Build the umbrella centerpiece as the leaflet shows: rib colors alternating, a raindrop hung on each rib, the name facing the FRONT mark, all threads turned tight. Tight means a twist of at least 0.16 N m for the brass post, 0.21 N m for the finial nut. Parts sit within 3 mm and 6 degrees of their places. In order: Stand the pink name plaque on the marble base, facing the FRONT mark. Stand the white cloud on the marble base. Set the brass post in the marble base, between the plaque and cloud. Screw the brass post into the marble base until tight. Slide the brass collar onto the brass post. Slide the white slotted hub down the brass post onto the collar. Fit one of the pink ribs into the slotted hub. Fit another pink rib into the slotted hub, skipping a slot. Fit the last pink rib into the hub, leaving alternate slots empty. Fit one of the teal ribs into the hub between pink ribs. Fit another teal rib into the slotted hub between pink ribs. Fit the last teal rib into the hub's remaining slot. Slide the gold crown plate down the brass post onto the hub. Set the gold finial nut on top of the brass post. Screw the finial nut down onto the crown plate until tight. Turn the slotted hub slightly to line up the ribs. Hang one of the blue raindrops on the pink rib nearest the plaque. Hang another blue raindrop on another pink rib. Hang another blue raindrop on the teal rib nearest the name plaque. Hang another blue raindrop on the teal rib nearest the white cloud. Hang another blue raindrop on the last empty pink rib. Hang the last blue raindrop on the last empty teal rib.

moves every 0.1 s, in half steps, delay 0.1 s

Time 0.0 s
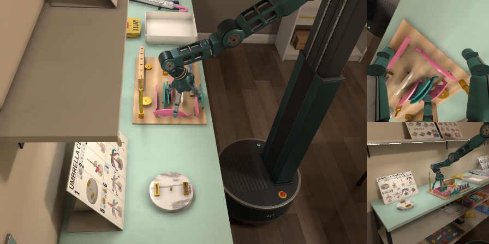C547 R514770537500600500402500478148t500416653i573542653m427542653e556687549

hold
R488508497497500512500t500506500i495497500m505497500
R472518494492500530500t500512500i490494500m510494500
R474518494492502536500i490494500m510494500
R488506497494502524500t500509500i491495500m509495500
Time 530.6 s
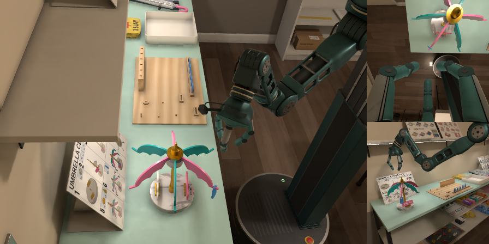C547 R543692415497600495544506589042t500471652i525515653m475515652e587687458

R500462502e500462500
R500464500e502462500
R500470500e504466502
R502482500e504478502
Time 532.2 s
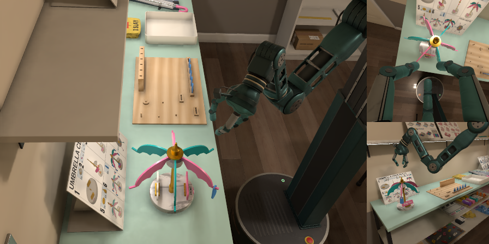C547 R537689429455589503519506598042t500471652i525515653m475515652e595691464

R478548596559460557500
R482548598565460551500
R484548598571460544500
R488546598575460536500
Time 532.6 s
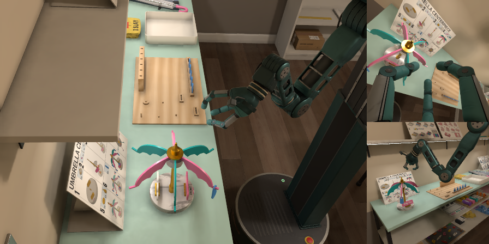C547 R532698450422561516495468595042t500471652i525515653m475515652e610707476

R492546600577460530500
R496546602580460524500
R500548602582460518500
R504548600584460510500
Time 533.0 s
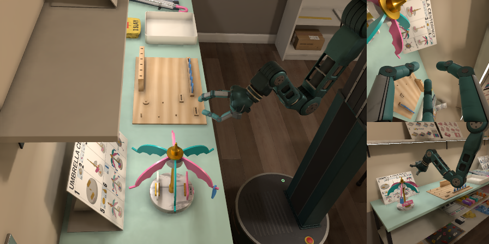C547 R530706470408534518483422560042t500471652i525515653m475515652e625716489

R508546598582460504500
R514546600582460498500
R518546600582458494500
R520544598580458488500
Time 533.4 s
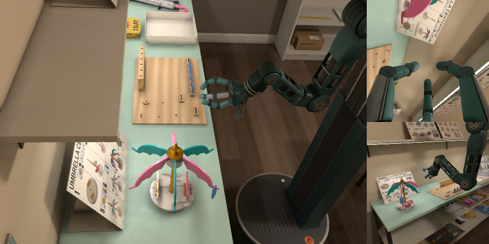C547 R532716491403524506476403502042t500471652i525515653m475515652e637719497

R524544597580458482500
R526542593579458476500
R530544589575458470500
R532542585573458464500
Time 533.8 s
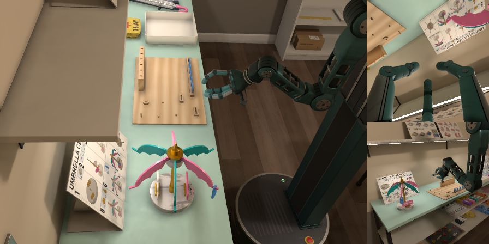C547 R537725510408538494472423443042t500471652i525515653m475515652e644720500

R534540581571458460500
R534536577567456457500
R536536571563454453500
R537538565559454447500
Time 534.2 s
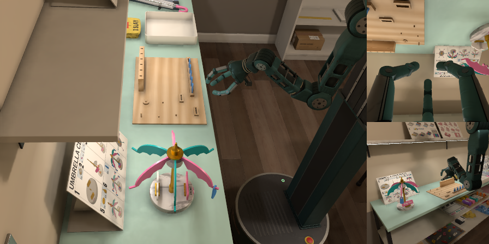C547 R545734527425566492481467408042t500471652i525515653m475515652e643720501

R539536561557454443500
R539534557553452441500
R539534553547452441500
R535532547541454441500
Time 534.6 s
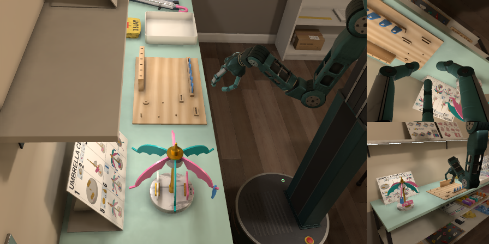C547 R554742539458591503509507401042t500471652i525515653m475515652e638719503

R531526539535460445500
R523520527527470459500
R516512514517482474500
R508506506506492488500
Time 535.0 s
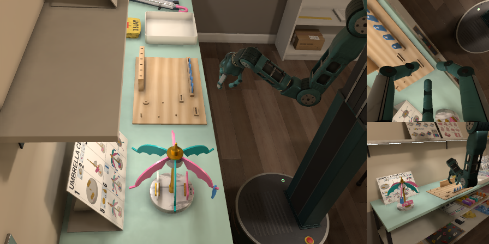C547 R561748547488598517538520410042t500471652i525515653m475515652e634718504

R502500502502498496500
R500500500
hold
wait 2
B499500497
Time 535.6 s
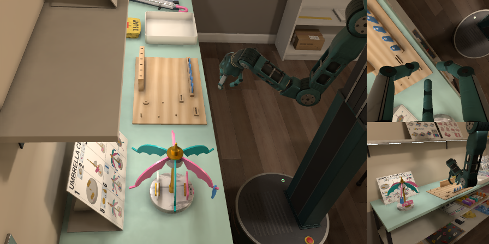C547 R561748548491598519541521411042t500471652i525515653m475515652e633718504

B498500488
R502500500 B496500473
R502500502 B493500458
B491500445
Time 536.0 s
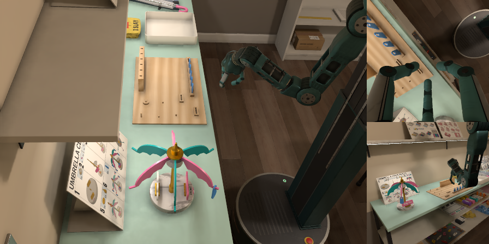C547 R564748553492598519537521409042t500471652i525515653m475515652e634718505

B489501435
R504500502 B488501427
R502500502 B487501423
B487501421
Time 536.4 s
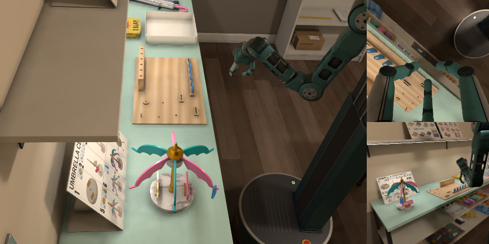C547 R581748572496598520519521404042t500471652i525515653m475515652e639718512

B488501422
B488501427
B489501434
B490501443
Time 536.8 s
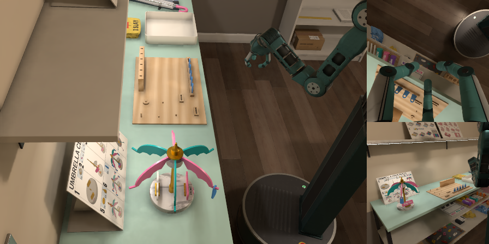C547 R602748590500598521498521402042t500471652i525515653m475515652e647718518

B493501455
B495500469
R496500498 B497500484
B503500495
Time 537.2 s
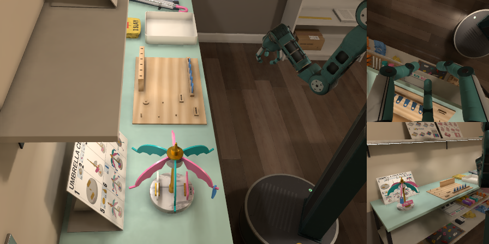C547 R616748597502598521486521403042t500471652i525515653m475515652e652718521

R496500498 B514500500
B529500501
B542500500
B553500499
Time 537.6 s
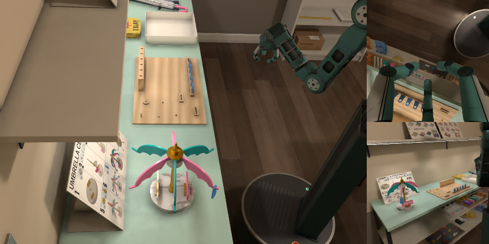C547 R610747599502598521486521403042t500471652i525515653m475515652e648718523

B561500499
B565500500
B565500500
B561500500
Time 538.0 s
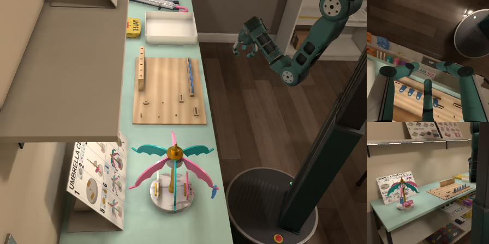C547 R586748610503598521486521403042t500471652i525515653m475515652e626718533

B554500499
B543500500
B530500500
B515500500
